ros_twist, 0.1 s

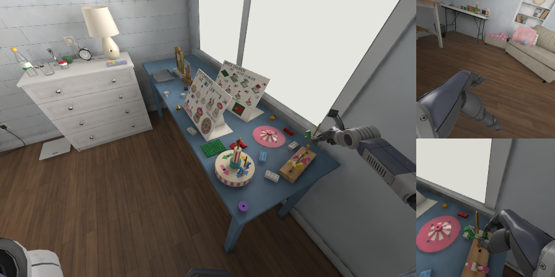R 660 -463 945, 39 32 -87, 64 -77 1, 3, tips 15 34 124, 16 61 125, 7 44 65, -10 41 57, -21 40 52. L 46 438 629, 37 67 -64, 87 -49 0, 96, tips 15 12 123, 21 -106 124, 4 -106 125, -13 -107 122, -28 -104 102. Base. Head 3 45. Camera 113 3 1470, 71 4 -71, 5 -100 0

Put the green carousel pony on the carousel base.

right_twist: {linear: {x: 0.003, y: 0.128, z: 0.164}, angular: {x: 0.00, y: 0.00, z: 0.42}}
right_gripper: {position: 0.000}
right_thumb: {thumb_x: 0.000, thumb_y: 0.000, thumb_z: 0.000}
right_index: {index_x: 0.000, index_y: 0.000, index_z: 0.000}
right_middle: {middle_x: 0.000, middle_y: 0.000, middle_z: 0.000}
right_ring: {ring_x: 0.000, ring_y: 0.000, ring_z: 0.000}
right_little: {little_x: 0.000, little_y: 0.000, little_z: 0.000}
left_twist: {linear: {x: 0.000, y: 0.000, z: 0.000}, angular: {x: 0.00, y: 0.00, z: 0.00}}
left_gripper: {position: 0.096}
left_thumb: {thumb_x: 0.000, thumb_y: 0.000, thumb_z: 0.000}
left_index: {index_x: 0.000, index_y: 0.000, index_z: 0.000}
left_middle: {middle_x: 0.000, middle_y: 0.000, middle_z: 0.000}
left_ring: {ring_x: 0.000, ring_y: 0.000, ring_z: 0.000}
left_little: {little_x: 0.000, little_y: 0.000, little_z: 0.000}
cmd_vel: {linear: {x: 0.000, y: 0.000}, angular: {z: 0.00}}
head: {pan: 0.00, tilt: 0.00}
